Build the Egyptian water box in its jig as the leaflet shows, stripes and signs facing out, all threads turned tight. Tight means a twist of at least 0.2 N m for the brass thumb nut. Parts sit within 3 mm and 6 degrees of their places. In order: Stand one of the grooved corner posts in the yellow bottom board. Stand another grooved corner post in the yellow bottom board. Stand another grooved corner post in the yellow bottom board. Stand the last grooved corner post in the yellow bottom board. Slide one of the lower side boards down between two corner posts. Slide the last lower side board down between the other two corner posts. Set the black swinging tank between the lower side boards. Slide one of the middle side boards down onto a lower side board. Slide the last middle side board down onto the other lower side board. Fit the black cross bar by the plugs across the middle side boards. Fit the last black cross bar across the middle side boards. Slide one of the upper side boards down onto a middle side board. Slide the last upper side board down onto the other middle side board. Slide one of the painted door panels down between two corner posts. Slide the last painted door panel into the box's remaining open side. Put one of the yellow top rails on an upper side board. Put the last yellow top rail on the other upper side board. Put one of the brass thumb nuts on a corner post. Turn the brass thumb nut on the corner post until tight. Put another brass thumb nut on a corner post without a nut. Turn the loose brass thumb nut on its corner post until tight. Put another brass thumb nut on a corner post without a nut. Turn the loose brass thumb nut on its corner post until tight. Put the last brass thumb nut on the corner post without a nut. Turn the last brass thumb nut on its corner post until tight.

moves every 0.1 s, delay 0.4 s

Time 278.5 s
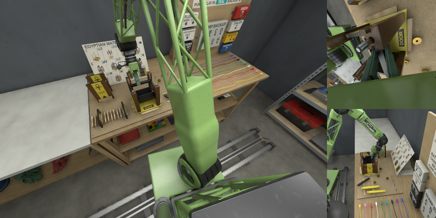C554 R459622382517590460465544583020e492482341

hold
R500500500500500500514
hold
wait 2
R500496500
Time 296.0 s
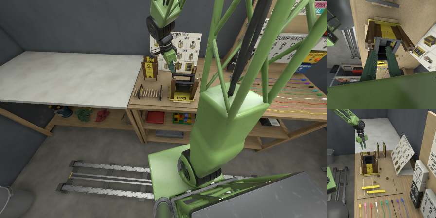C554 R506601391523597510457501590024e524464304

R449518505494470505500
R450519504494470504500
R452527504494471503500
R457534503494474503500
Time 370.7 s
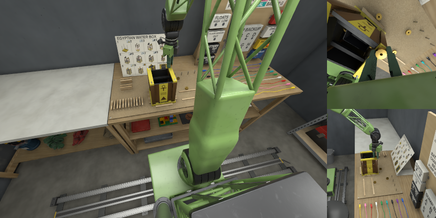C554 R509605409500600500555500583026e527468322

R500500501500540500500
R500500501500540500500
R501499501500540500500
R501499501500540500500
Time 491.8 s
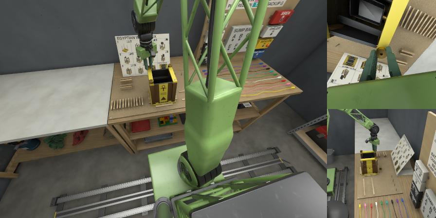C554 R475605403500600500426500433024e514469321

R501500500500494500500
R500500500500481500500
R500500500500467500500
R500500500500461500500
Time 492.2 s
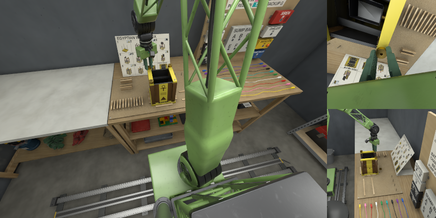C554 R475605403500600500426500433024e514469321

R500500500500460500500
R500500500500460500500
R500500500500459500500
R500500500500459500500
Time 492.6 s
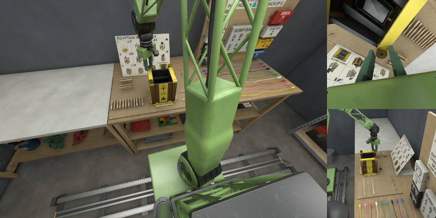C554 R476605403500600500459500409035e514469321

R500500500500460500500
R500500500500460500500
R500500500500460500500
R500500500500460500500
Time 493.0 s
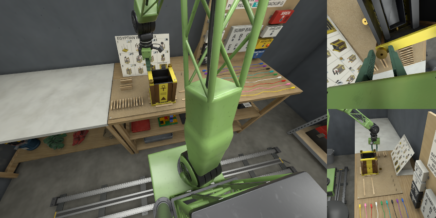C554 R476605403500600500519500402035e514469321

R500500500500459500500
R500500500500459500500
R500500500500460500500
R500500500500460500500
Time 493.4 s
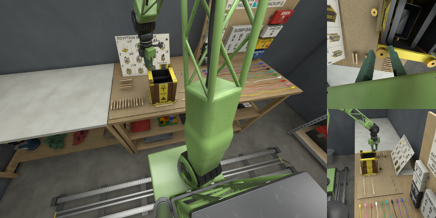C554 R476605403500600500571500430035e514469321

R500500500500460500500
R500500500500460500500
R500500500500459500500
R500500500500459500500
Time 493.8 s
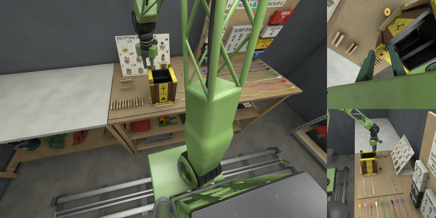C554 R476605403500600500599500484035e514469321

R500500500500460500500
R500500500500460500500
R500500500500460500500
R500500500500460500500
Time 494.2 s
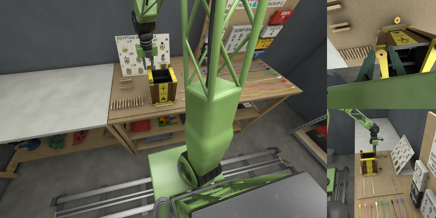C554 R476605403500600500590500544035e514469321

R500500500500459500500
R500500500500459500500
R500500500500460500500
R500500500501460500500
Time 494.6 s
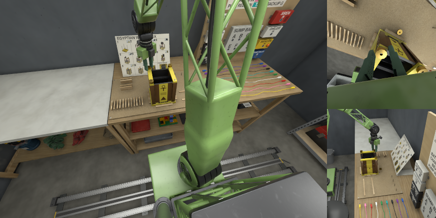C554 R476605403500600500549500587035e514469322

R500500500501460500500
R500500499500460500500
R500500500500459500500
R500500500500459500500
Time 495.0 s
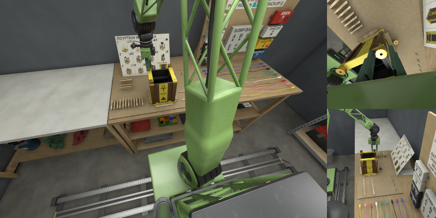C554 R476605403500600500490500600035e514469321

R500500500500460500500
R500500500500460500500
R500500500500460500500
R500500500500461500500
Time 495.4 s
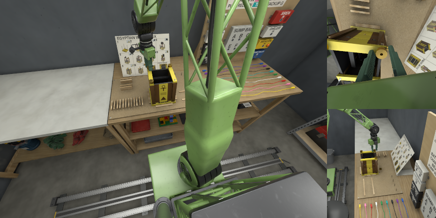C554 R476605403500600500435500576035e514469321

R500500500500469500500
R500500500500479500479
hold
R500500500500501500500
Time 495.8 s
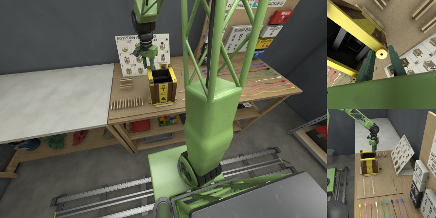C554 R476605403500600500403500526035e514469321

R500500500500517500500
R500500500500532500500
R500500500500540500500
R500500500500541500500
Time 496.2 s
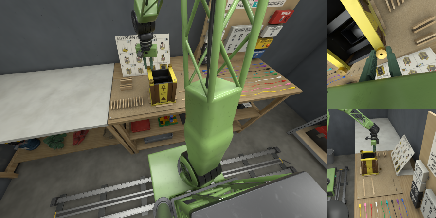C554 R476605403500600500400500509025e514469321

R500500500500540500500
R500500500500540500500
R500499500500541500500
R500499500500541500500
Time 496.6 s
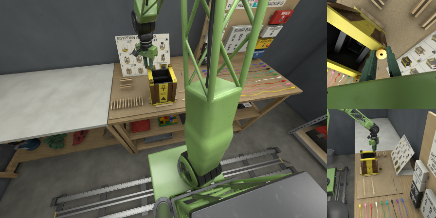C554 R476605403500600500419500559024e514469322

R500499500500541500500
R500499500500541500500
R500499500500540500500
R500499500500540500500
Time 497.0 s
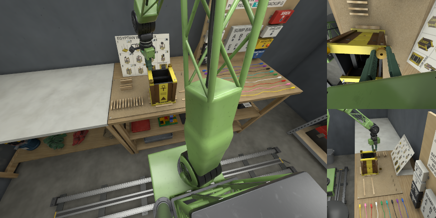C554 R476605403500600500468500595024e514469321

R500499500500541500500
R500499500500541500500
R500499500500540500500
R500499500500540500500
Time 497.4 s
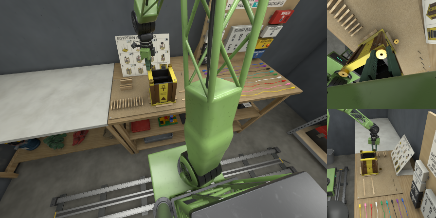C554 R476605403500600500528500596024e514469321

R500499500500541500500
R500499500500540500500
R500499500500533500500
R500499500500523500500
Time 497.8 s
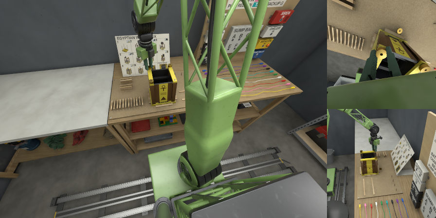C554 R476605403500600500578500563024e514469321

R500499500500513500500
hold
hold
hold
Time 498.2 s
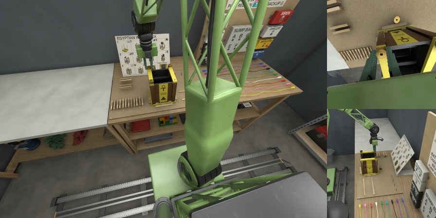C554 R476605403500600500598500519024e514469321

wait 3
R500498500
hold
hold
R500498500500508500500
R500498500500517500500
R500498500500528500500
R500498500500537500500
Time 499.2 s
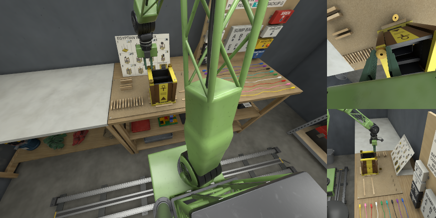C554 R476605403500600500599500515024e514469321

R500498500500541500500
R500498500500542500500
R500498500500540500500
R500498500500531500500
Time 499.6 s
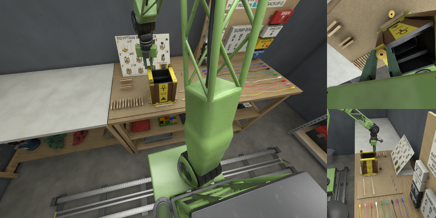C554 R476605403500600500597500476024e514469321

R500498500500520500500
R500498500500510500500
hold
hold
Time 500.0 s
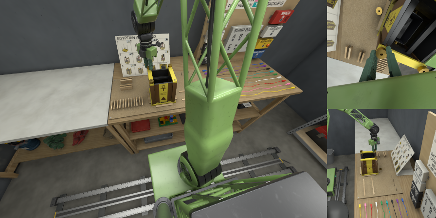C554 R476605403500600500571500430024e514470321

R500499500500502500510
hold
hold
hold
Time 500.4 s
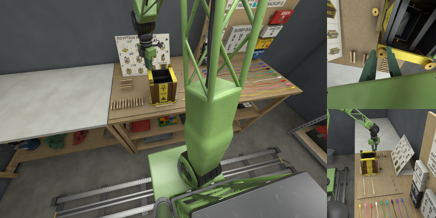C554 R476605403500600500565500424025e514470321

R500499500
R500492500
R500484500500499501500
R501471500499498501500
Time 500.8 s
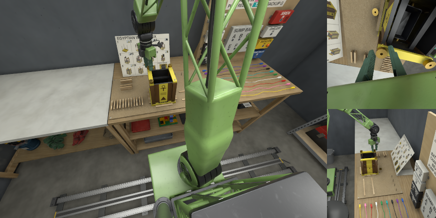C554 R476605403500600500564500423035e514469321

R502463502498495502504
R505471506495488505500
R507487509492482507500
R509505510490479507500
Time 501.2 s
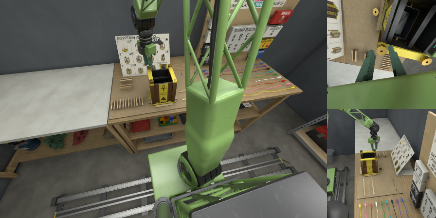C554 R476598403499600499565500424035e516468318

R510516508490478507500
R510521510489478507500
R511521509488479506500
R511521509488479504500
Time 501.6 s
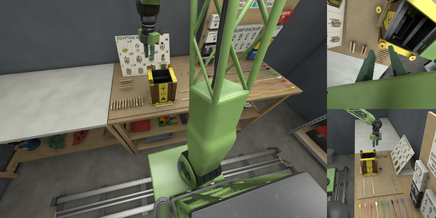C554 R479591406492599488581500442035e519469321

R512521509488478503500
R513522508488478502500
R514523509488479501500
R514528509488479500500
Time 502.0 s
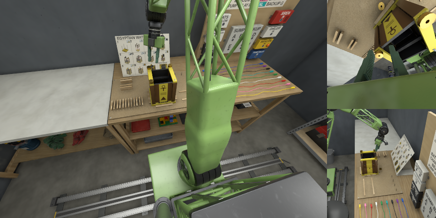C554 R483600410490595469596500471039e517475338

R514535509488480499500
R512543507490483499500
R509547506493487499500
R505547504495492498500
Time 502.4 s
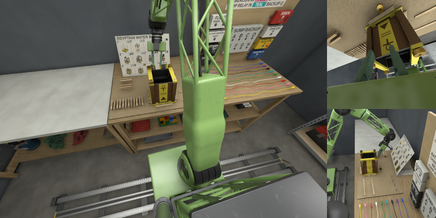C554 R489610414501587451600500503039e513485357

R503544502498496499500
R501534501500498500500
R501521500
R500510500
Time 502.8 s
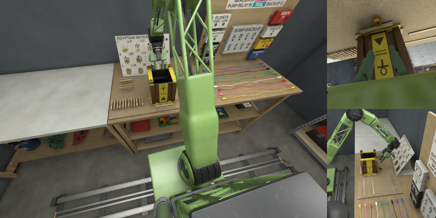C554 R493630416513580442597500523039e508498374

hold
hold
hold
hold
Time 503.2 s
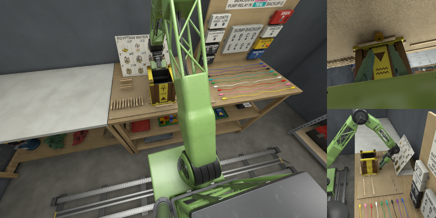C554 R494640417514580442597500524039e506503380

hold
hold
hold
R500501500
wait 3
R500505500
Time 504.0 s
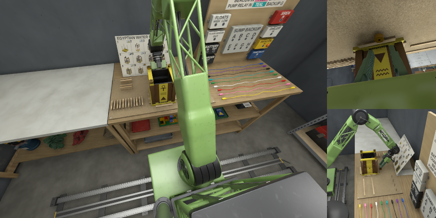C554 R494640417514580442597500524039e506503380

R499510500
R499516500
R499519500
R500517500
R500512500
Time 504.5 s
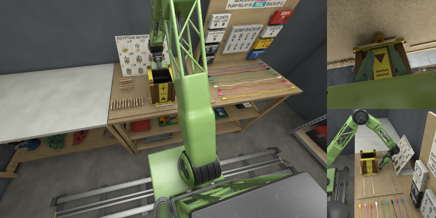C554 R494642417514580442597500524039e505504382

R500505500
R500502500
hold
R500500500500500500475
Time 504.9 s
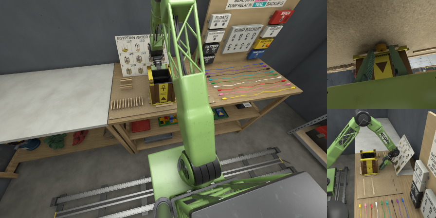C554 R493649417514580442597500524039e504508385

hold
hold
hold
hold
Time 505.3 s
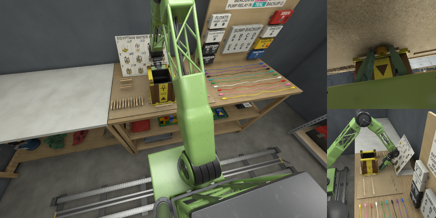C554 R493650417514580442597500524039e504508385

hold
hold
hold
R500491500
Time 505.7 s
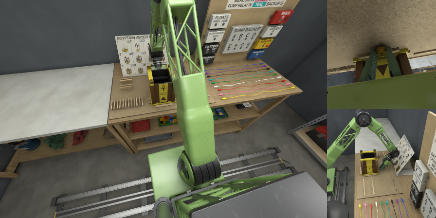C554 R493650417514580442597500524024e504508386

R500480500
R500466500
R500455500
R500447500
R501444499
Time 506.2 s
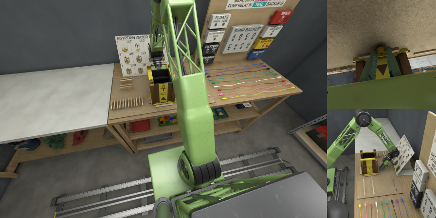C554 R493647417514580442597500524024e505506383

R501444498499498499500
R503445496499494500500
R507448490499486500500
R512453484499479499500
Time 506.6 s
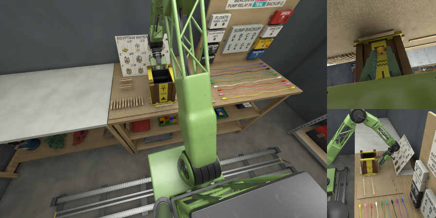C554 R493627417514581443597500524024e508495371

R514467480500473499500
R515481479500469499500
R516490479499467499500
R515494479500466500500
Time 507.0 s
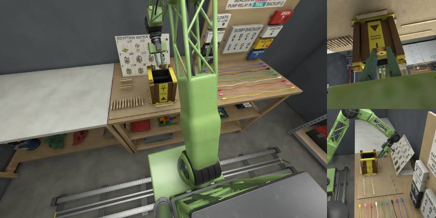C554 R496604414522580445593501538024e510485356

R514496480500467500500
R514495479500467500500
R513495481500467499500
R512494480500468500500
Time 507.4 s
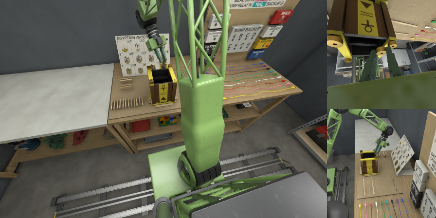C554 R502596405545580460566500575024e509477340

R511495481500468500500
R511495481500468500500
R510495480500468500500
R509495480500468500500
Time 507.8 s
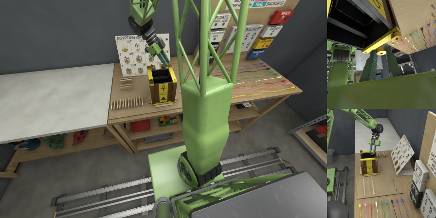C554 R508594396559580486523500597024e512470322

R508495480501468500500
R507496480500468501500
R507500480500469501500
R506506483500472500500
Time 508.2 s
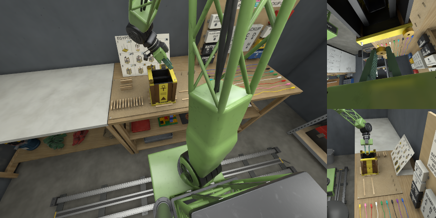C554 R513592388558580515475500597024e520464301

R503513489500482500500
R501516495500493500500
R500511499
R500504499
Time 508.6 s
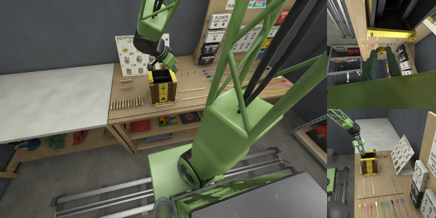C554 R516592379545580540433500574024e531461281

R500500500
hold
hold
hold
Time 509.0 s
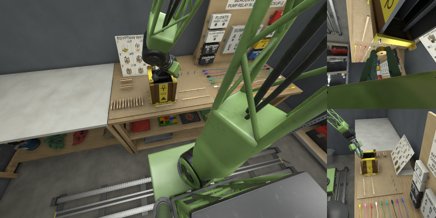C554 R516597377540580545425500566024e531461282

hold
R500506500
R500511501
R500512501
R500509500
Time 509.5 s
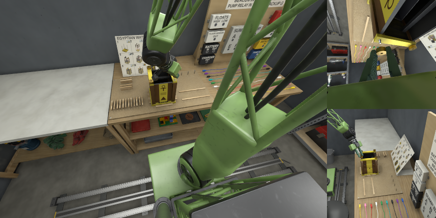C554 R516597377540580545425500567024e531461282

R500506499
hold
hold
R500501501500500500516
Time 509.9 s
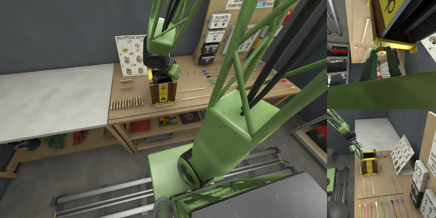C554 R516600377541579545425500567024e529461286

hold
hold
hold
R500495500499499501500
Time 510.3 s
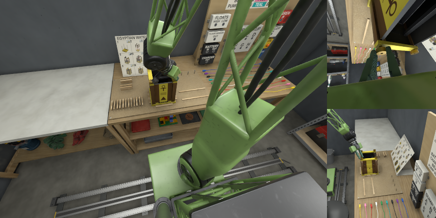C554 R516602377541579545426500567024e528461287

R500488500
R500487499497496503500
R498495500492492506500
R498500500489490508500
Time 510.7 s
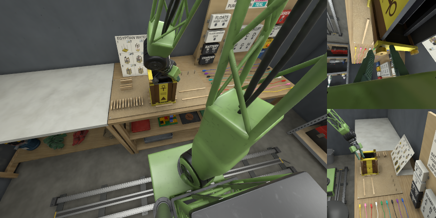C554 R516602377540580545425500567040e529461286

R498502500489489508500
R499502499489489507500
R499502500489490507500
R499502499489490506500
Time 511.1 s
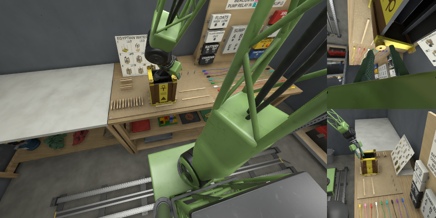C554 R516598377531586541420500560040e533461280

R499502498489490506500
R499502499488489505500
R499502498487489505500
R499502498486488505500
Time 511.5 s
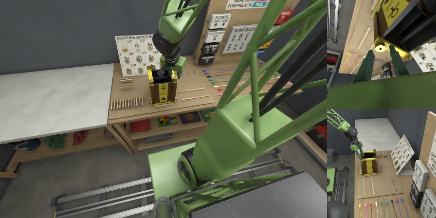C554 R515599377516594530412500547040e535461279

R500502498486488504500
R500505498488490503500
R500512499493495502500
R501513499497498501474
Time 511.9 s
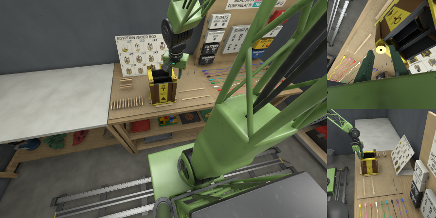C554 R515600376505599514405500532040e534461285

R500508500
hold
hold
hold
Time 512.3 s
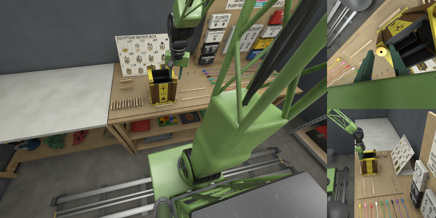C554 R515603376500600500402500521040e533462293

hold
R500500499500501500500
R500500499500503500500
R500500499500511500500
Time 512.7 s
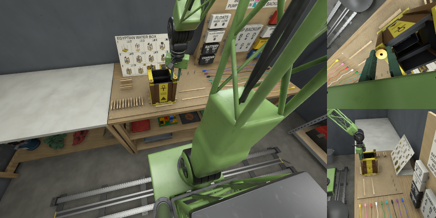C554 R515604376500600500402500521026e533462294

R500500500500525500500
R500500500500536500500
R500500500500540500500
R500500500500540500500
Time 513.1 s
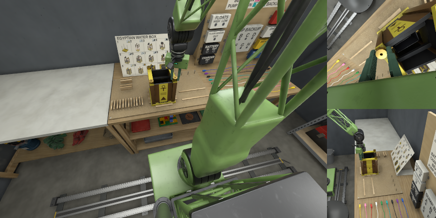C554 R515604376500600500404500528026e533462293

R500500500500540500500
R500500500500540500500
R500500500500541500500
R500500500500541500500
